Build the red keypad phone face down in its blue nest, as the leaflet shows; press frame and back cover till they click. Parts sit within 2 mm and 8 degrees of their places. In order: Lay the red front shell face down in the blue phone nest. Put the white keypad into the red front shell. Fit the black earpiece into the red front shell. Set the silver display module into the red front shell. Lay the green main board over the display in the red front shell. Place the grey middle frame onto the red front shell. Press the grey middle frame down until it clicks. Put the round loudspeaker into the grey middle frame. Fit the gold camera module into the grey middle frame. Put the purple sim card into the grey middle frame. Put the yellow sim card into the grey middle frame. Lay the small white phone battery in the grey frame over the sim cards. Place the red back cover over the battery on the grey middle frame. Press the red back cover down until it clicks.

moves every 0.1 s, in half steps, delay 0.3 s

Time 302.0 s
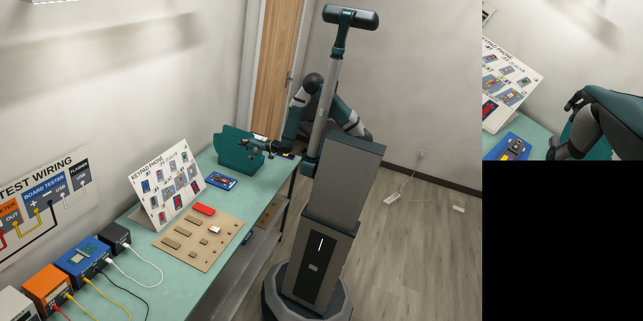C533 R526734624441579514431441542036t515512612i515581612m506544574e593623601

B435500504
B431500504
B429500504
B428500504
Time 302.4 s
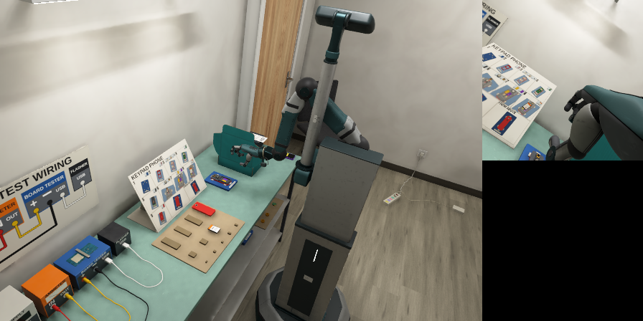C533 R514734604441579513431441541036t515512612i515581612m506544574e582623582

B429499504
B431499505
B434500503
B438500501
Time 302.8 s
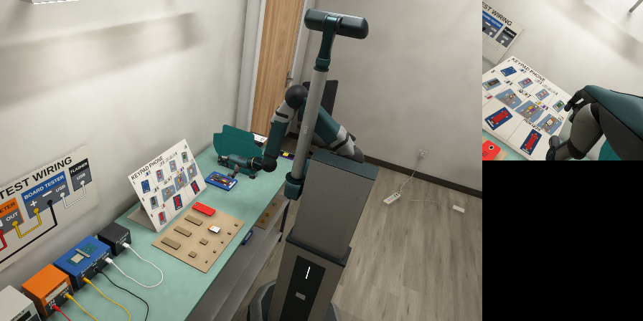C533 R499734577440579513430441541036t515512612i515581612m506544574e567623556

B444500502
B452500503
B460500502
B469500502
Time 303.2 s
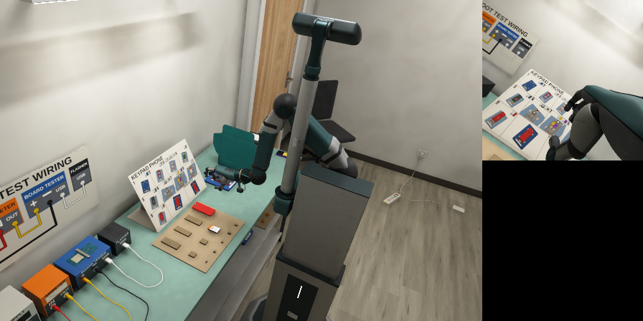C533 R485734551440579512430441540036t515512612i515581612m506544574e553623531

B478500501
B488500501
hold
hold
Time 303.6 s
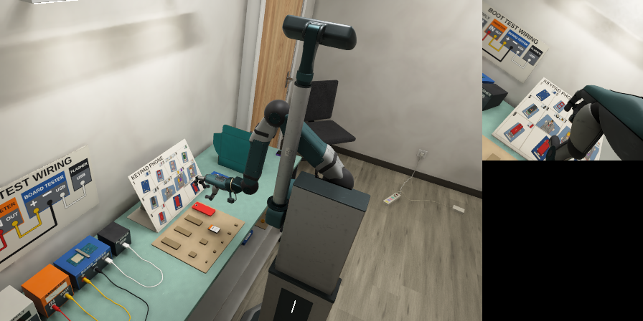C533 R477734535440579512430441539036t515512612i515581612m506544574e545623515

hold
hold
hold
hold
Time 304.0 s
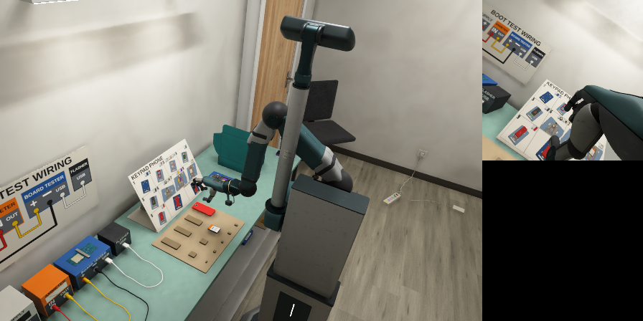C533 R475734532440579512430441539036t515512612i515581612m506544574e543623513

hold
R506508500499500496500
R511520500496500490500
R520536500495502483500
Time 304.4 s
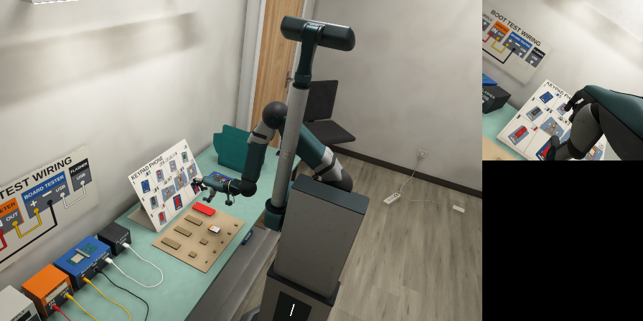C533 R475734532440579512430441539036t515512612i515581612m506544574e543623513

R527548499492502477500
R534560498490502470500
R537568498489502466500
R538572499488502464500
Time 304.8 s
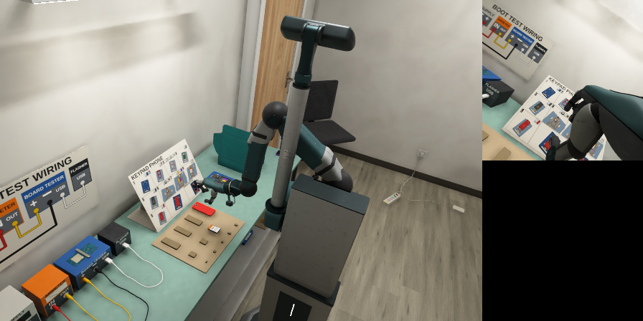C533 R478739532446583510426447541036t515512612i515581612m506544574e543624513

R538572499485502464500
R538570499486504466500
R537570500486502466500
R533568502489502469500
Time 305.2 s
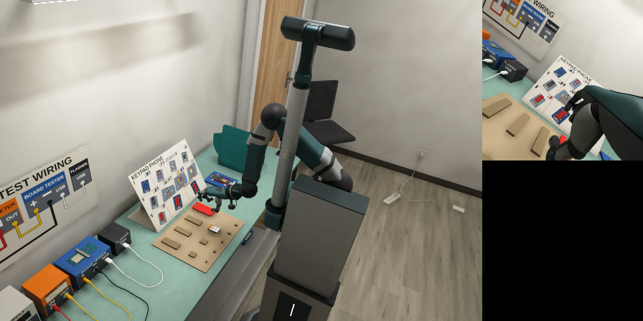C533 R486753532466594504417468545036t515512612i515581612m506544574e542626515

R527564502490502476500
R517554500495502486500
R507540501
R501522501
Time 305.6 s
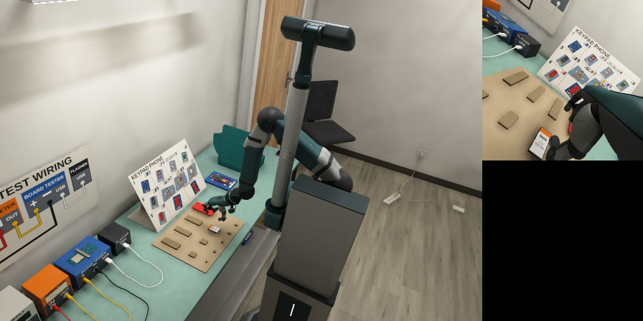C533 R494768531489599495413493549036t515512612i515581612m506544574e539631517

R500512500
hold
hold
hold
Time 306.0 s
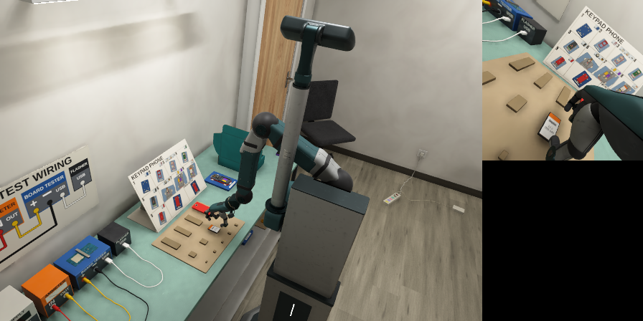C533 R496777531495600492413500550036t515512612i515581612m506544574e536638519

R497510497501498499500
R494522494501496499500
R493528493
R496528493500498500500
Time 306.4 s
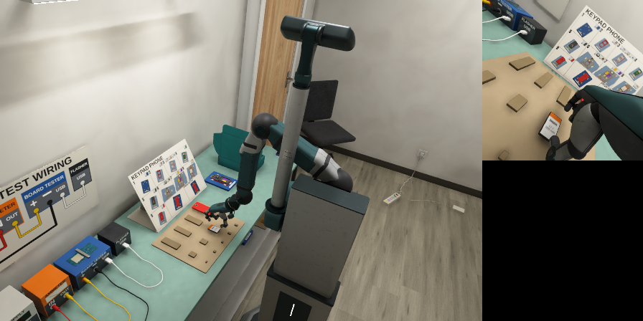C533 R496778531495600492413500550036t515512612i515581612m506544574e536638520

R499524496500498500500
R500520497
R499512501
R500508500
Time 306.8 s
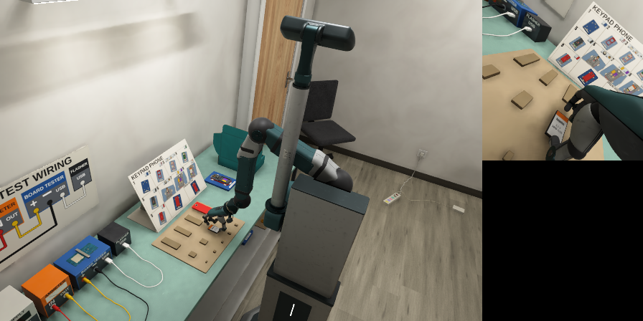C533 R495784530496600493412500548036t515512612i515581612m506544574e533643519

R500504500
R500502500t501505495i501495495
R500502500
R501504501
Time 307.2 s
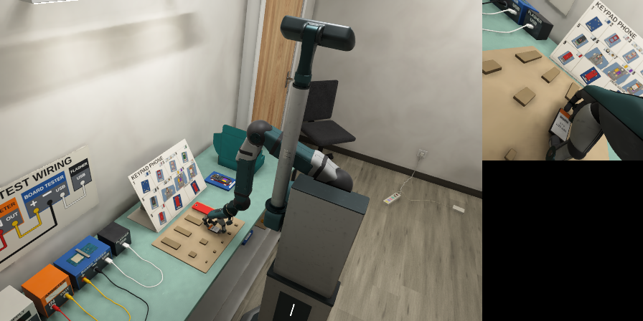C533 R495786530496600493412500547036t515512612i515581612m506544574e532646520

Rt499499502i499501501
Rt499501503i500498502m500500498
R501496499m500500497
R501490499t500504499i500496499m500500497
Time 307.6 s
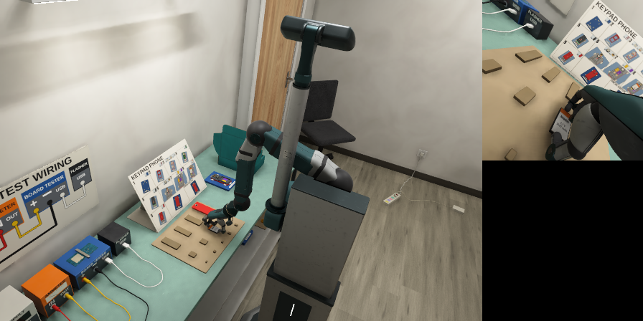C533 R495787530496600493412500547030t516516607i516578608m506544574e532647520

R501482499i501497498m500500497
R500478500m500500497
R500474500t500503499i500497499m500500497
R500474500m500500497
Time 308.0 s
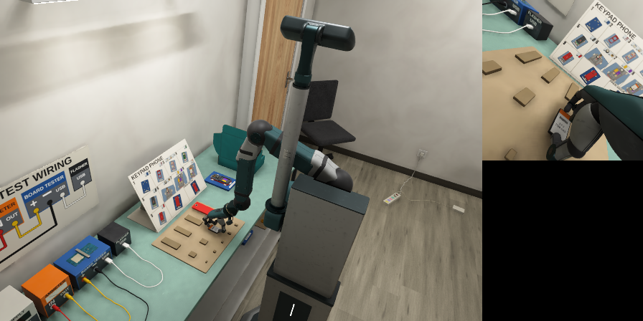C533 R495785530496600493412500547029t515516610i516577609m506544571e532646520

R500480500m500500497
R500488500m500500497
Rm500500497
hold
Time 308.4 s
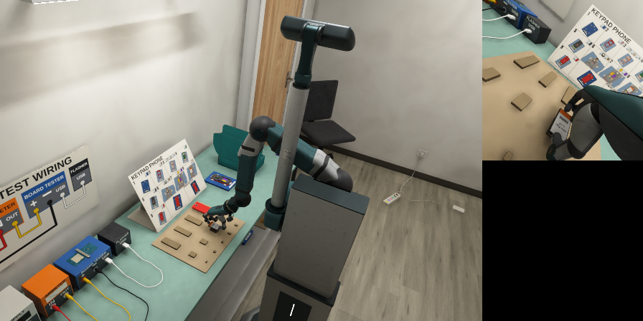C533 R495780530496600493412500547030t515516609i516577609m506544567e534641519

hold
R494486503m500501498
R487468504
R479444507
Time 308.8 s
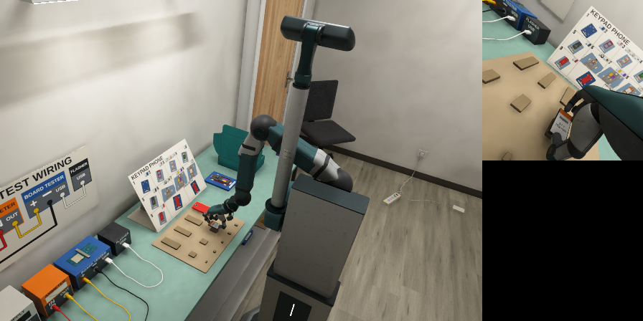C533 R495779530496600493412500547030t515516609i516577609m506544564e535640519

R472426508
R466408511499502499500
R462400512
R460396514
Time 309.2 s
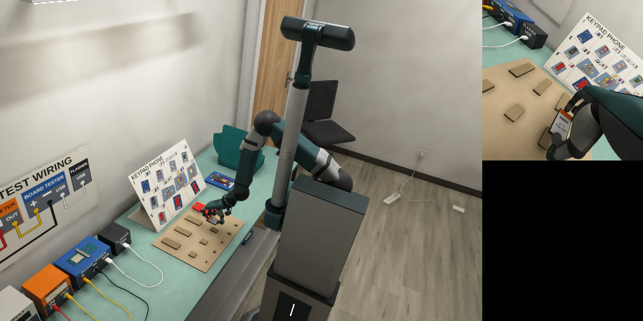C533 R492771531496600493412500547030t515516609i516577609m506545562e537634518

R459396512499502501500
R459396512
R459396512
R460398514
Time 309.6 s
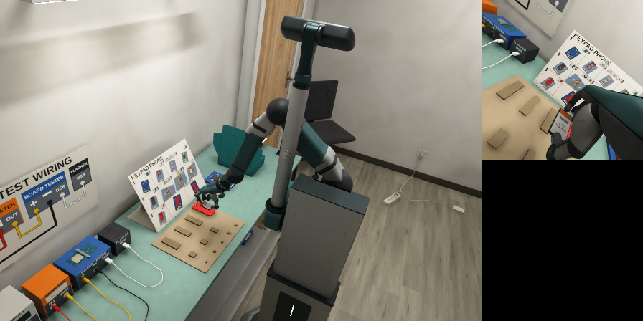C533 R484750533496600492412501548030t515516609i516577609m506545562e547620513

R462404512499500499500
R470422510
R476440507499502501500
R484460504
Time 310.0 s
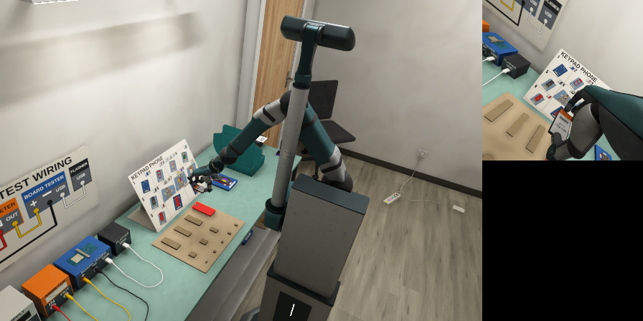C533 R475729536496600491413500549030t515516609i516577609m506545562e556610509

R491476503500500500500
R496490501
hold
hold
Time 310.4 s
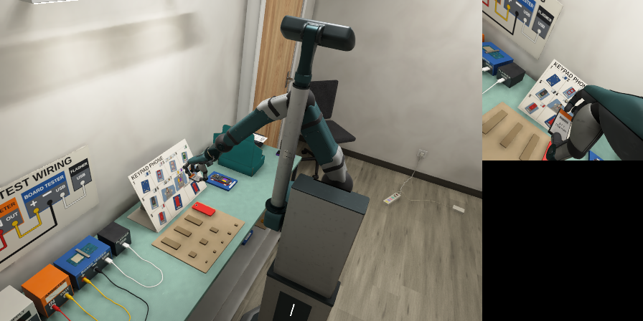C533 R471717537495599490413501549030t515516609i516577609m506545562e561606507

hold
hold
B504500500
B512500500
Rt501504499 B522500499
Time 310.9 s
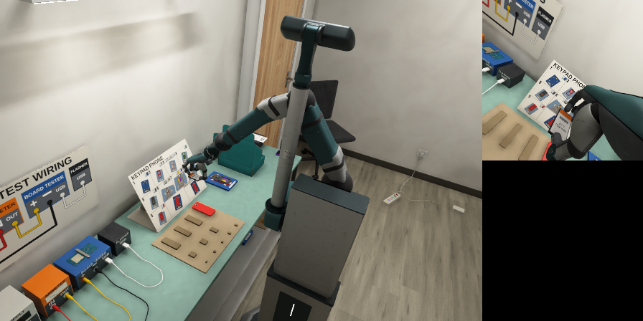C533 R470717538496599491413501549030t515516609i516577609m506545562e561606507

B532500498
B540500498
B548500498
B554500497
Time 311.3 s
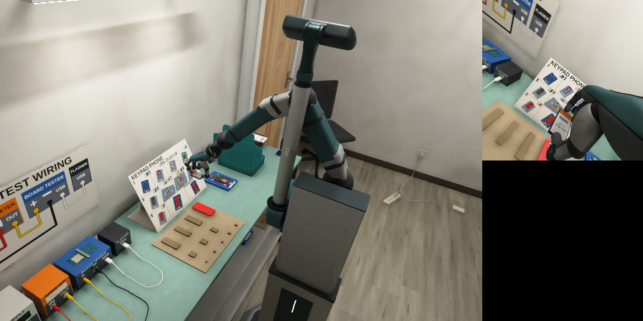C533 R473717543496599491413501549030t516516609i516577609m506545562e563606511

B560500497
B565500497
B569500497
B571500497
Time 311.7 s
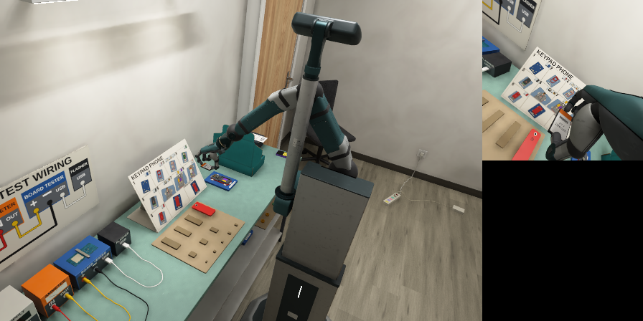C533 R483717562496599491413501550030t516516609i516577609m506545562e572606529

B573500496
B573500496
B571500496
B568500497
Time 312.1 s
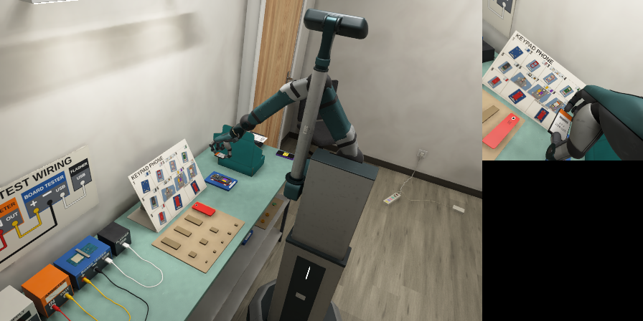C533 R498717589496599491414501550030t516516609i516577609m506545562e586606554

B564500497
B559500497
B554500497
B547500498
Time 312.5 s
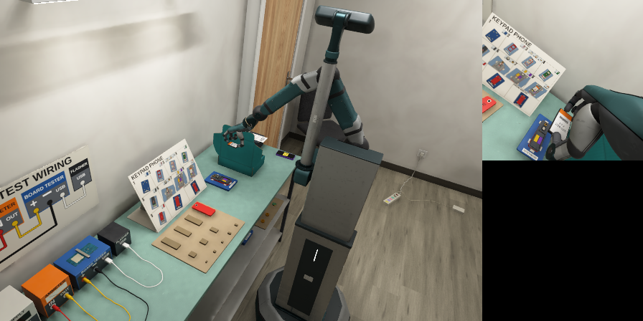C533 R513717616495599491414501551030t516516609i516577609m506545562e601606580

B539500498
B530500499
B522500499
B512500500
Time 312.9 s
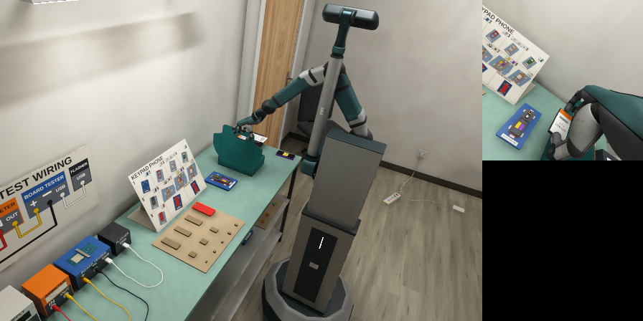C533 R524717636495599490414501552030t516516609i516577609m506545562e612606600

B504500504
B500500517
B499500533
B500500541
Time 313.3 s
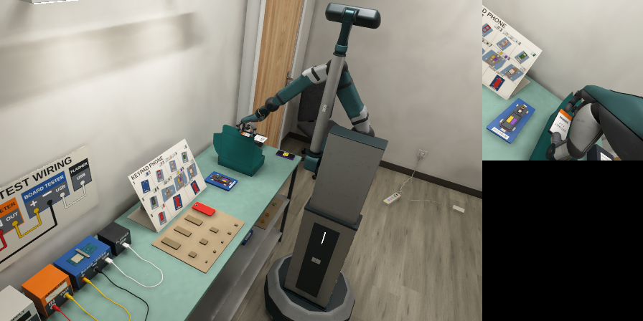C533 R528717643495599490415501552030t516516609i516577609m506545562e617606609

R500500500 B500500535
B500500518
R501500501
hold
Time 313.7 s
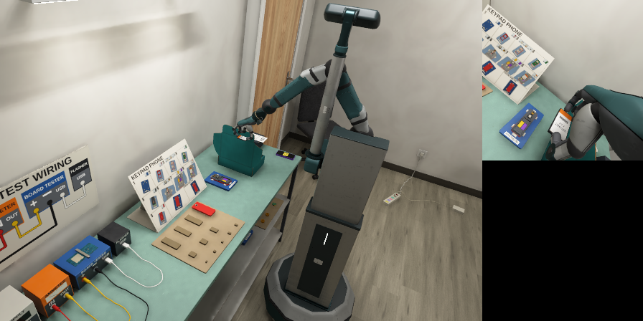C533 R522717631496599490410501544030t516516609i516577609m506545562e615606606

hold
R501498499
hold
hold
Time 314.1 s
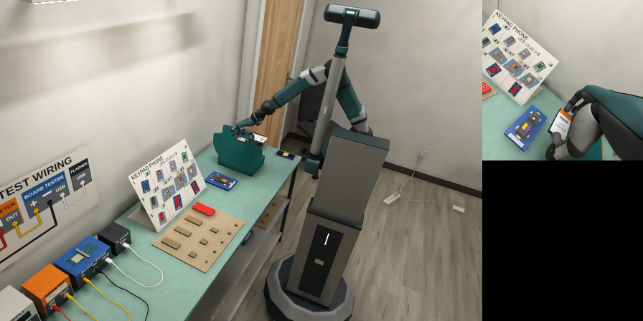C533 R521717629496599490410501543030t516516609i516577609m506545562e614606605

hold
R496514499
R490532498
R480558497499500501500
R473578495499502501500
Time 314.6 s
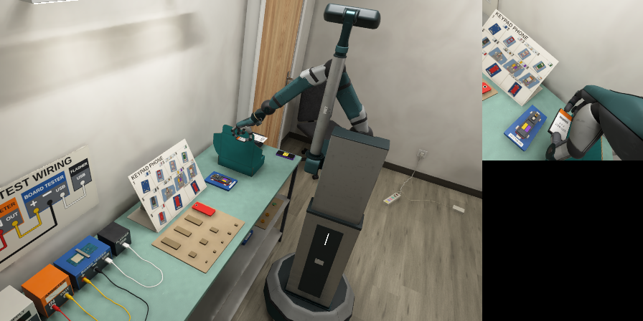C533 R522717629496599490410501543030t516516609i516577609m506545562e614606605

R470596495497502500500
R468604495497502500500
R465606495497502503500
R465608495497502503500
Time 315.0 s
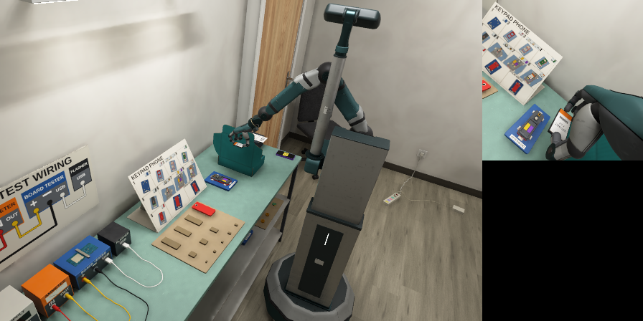C533 R518728628496599489410501543030t516516609i516577609m506545562e606612607

R465608495497502503500
R468606495
R470600495499502501500
R475590497499502501500
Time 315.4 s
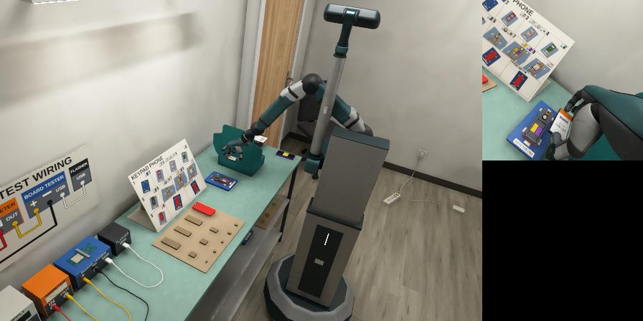C533 R511750627496599487410502544030t516516609i516577609m506545562e592628610

R484570498
R494550500
R500528500
R500514500
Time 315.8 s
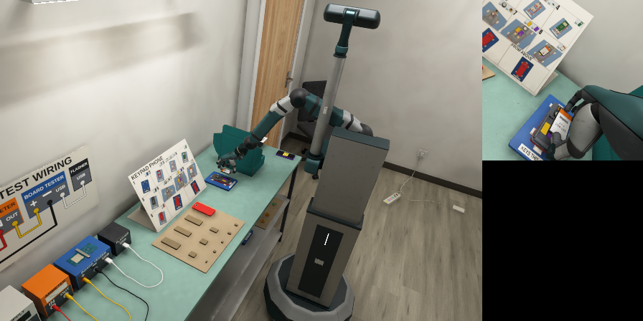C533 R504771626496599485411503545030t516516609i516577609m506545562e583647611

R500506500
hold
hold
hold
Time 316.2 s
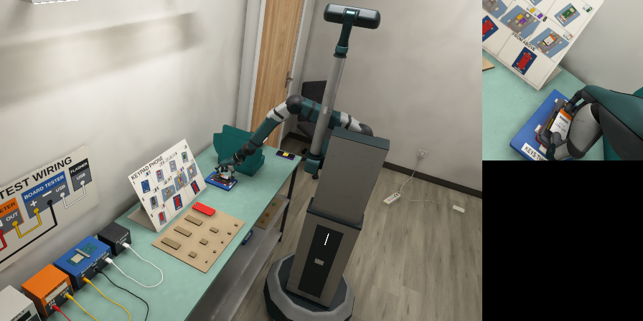C533 R503779626495599485411503545030t516516609i516577609m506545562e581653611

R500504500501498501500
R499508499
R499510499501498501500t499503499
R500510500
R500508500
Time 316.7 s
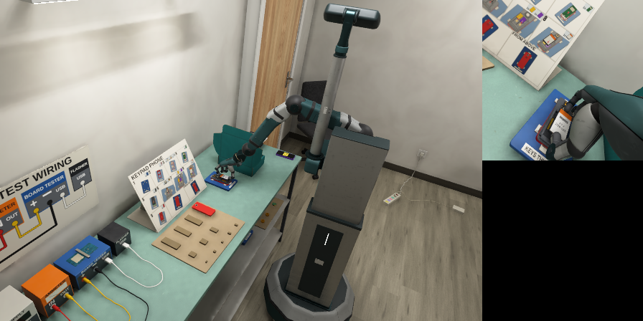C533 R503779626495599485411502545030t516516609i516577609m506545562e580654612

R500506500
hold
hold
hold
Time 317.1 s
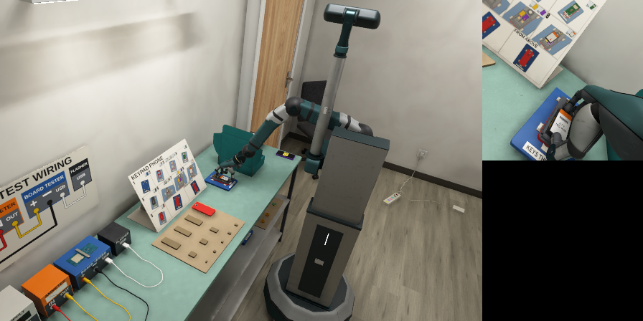C533 R503781626494599486410501544030t516516608i516577609m506545562e580656612

Rt500502500i500498500
R501496501t501500500i500499500
Rt500498502i500502503
R501496499
Rt499498502m500500502
R500496500i500501501m500499506
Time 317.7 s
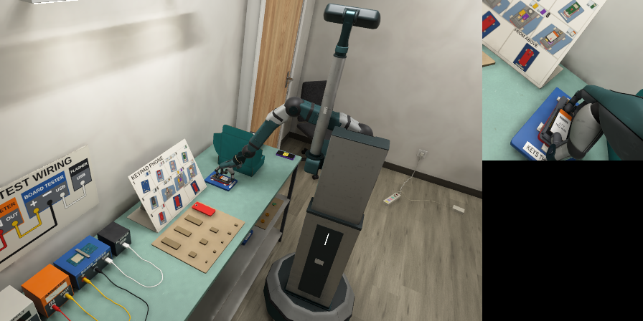C533 R503782626494599486410501544030t516516608i516577609m506545562e580656612

R500492500t500499500i500501500m500498507
R501484501t500499500m500499507
R503478506i499501500m500500506
R506472509
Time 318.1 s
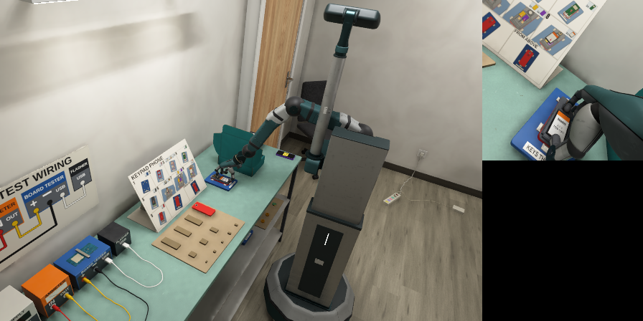C533 R503781626494599486410501544033t515514611i516580612m506544564e580655612

R507474510500502500500m500500503
R504476510
R504484507m500500501
R503490506
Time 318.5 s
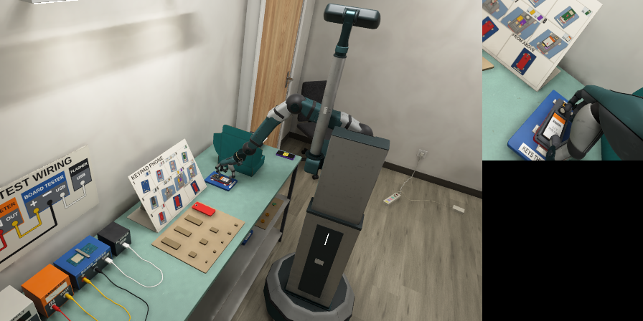C533 R504777627494599486410501544034t515513611i515581612m506543573e581652612

hold
hold
hold
Rt500498502i500503501m500500501
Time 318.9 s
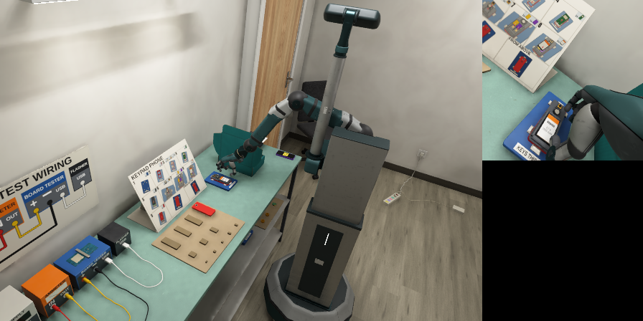C533 R504773628494599487411501545034t515513611i515581612m506543574e582648612

Rt501489507i500514503m499505512
Rt501474508i503532501m498525533
Rt501461500i505538496m497565538
Rt499462489i506532493m499579522
Ri504520493m500560504
Rt499489491m501529494
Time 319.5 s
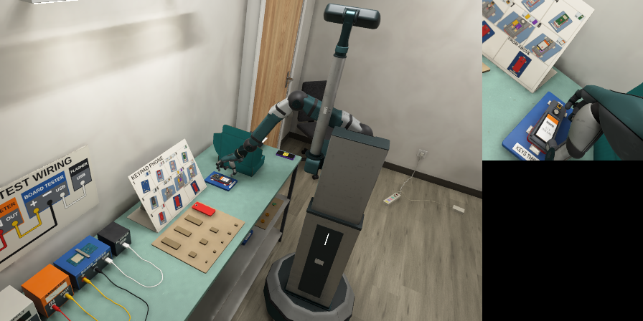C533 R504773629494599487411501545054t516502617i515595615m505548588e582648612

Rt500497497m500512495
Rt500499499
R504492499501500501500t500507507i500489510m500490509
R510480499501500504500t500512510m500488510
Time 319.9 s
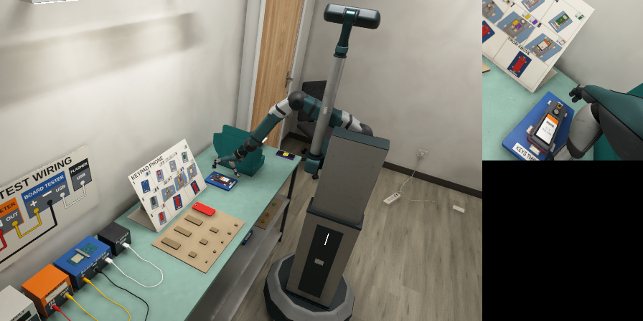C533 R504773629494599487411501545096t515465607i521628608m504624611e582648612

R517462497503500511500i500488509m500488509
R525442497505500520500t500508505i500495502m500497501
R534426495508500526500t500498498i500496501m500499499
R541414493510500527500t500495497i500499501m500499501
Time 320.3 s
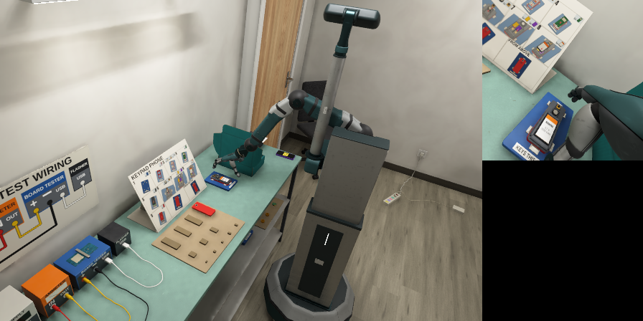C533 R505771628493599487411499545096t515469612i521622614m504621616e583646612

R544406493510500530500t500498498m500499501
R544404493511500531500t500501501
R543406492511500531500t500504502
R543406492511500531500t500504503
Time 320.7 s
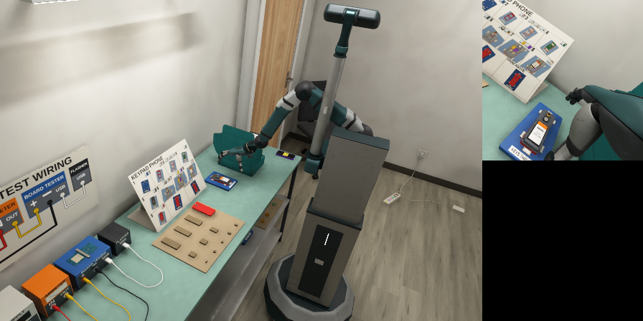C533 R511757628476597492412482545096t515473615i521616617m504617618e589633611

R541408493511500531500t500503501i500497501m500499501
R538414493511500528500t499500500i501500500m500500501
R533426493510500524500t500501500
R526442495507500518500
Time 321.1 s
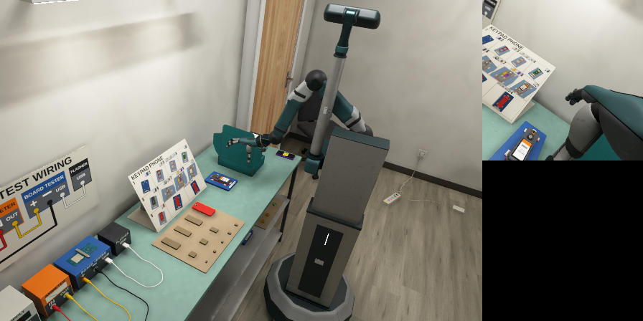C533 R519736627455589500419459542096t515476616i521616618m504616619e599620609

R517460497504500513500t502501501
R510476499503500509500t500500501
R504488499m500500499
R501496499500500503500t499500500
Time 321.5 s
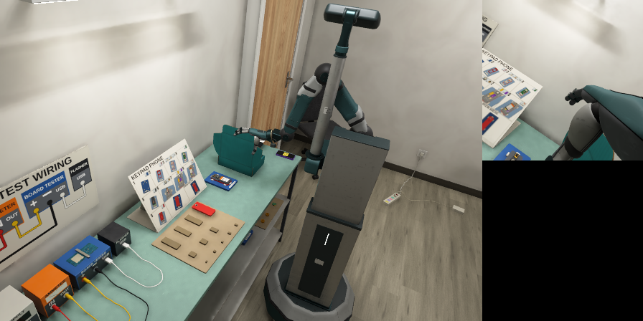C533 R526720626440580506428443539096t515478617i521616618m504616620e607612607

hold
hold
B500500499
B500500490
